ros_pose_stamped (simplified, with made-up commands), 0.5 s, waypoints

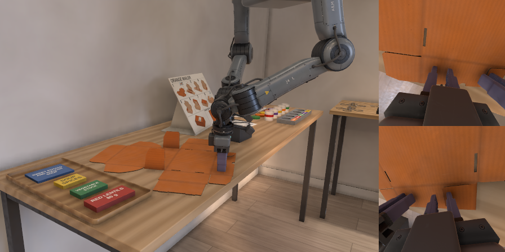R 203 54 27, 12 25 -96, -41 -87 -28, 24. L 249 161 17, -6 -12 -99, -42 -90 13, 24. Base. Camera 612 1085 402, -25 -94 -24, -97 25 2
right_pose: {position: {x: 0.2026, y: 0.0545, z: 0.0272}, orientation: {x: -0.966, y: 0.217, z: -0.031, w: 0.137}}
right_gripper: {position: 0.0237}
left_pose: {position: {x: 0.2491, y: 0.1605, z: 0.0166}, orientation: {x: 0.975, y: -0.214, z: -0.014, w: 0.063}}
left_gripper: {position: 0.0239}
base: {forward: 0.0000, left: 0.0000, turn_left: 0.000}

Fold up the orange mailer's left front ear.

right_pose: {position: {x: 0.2011, y: 0.0532, z: 0.0225}, orientation: {x: -0.966, y: 0.217, z: -0.030, w: 0.138}}
right_gripper: {position: 0.0240}
left_pose: {position: {x: 0.2845, y: 0.2304, z: 0.0333}, orientation: {x: 0.974, y: -0.215, z: -0.015, w: 0.069}}
left_gripper: {position: 0.0240}
base: {forward: 0.0001, left: 0.0000, turn_left: 0.000}
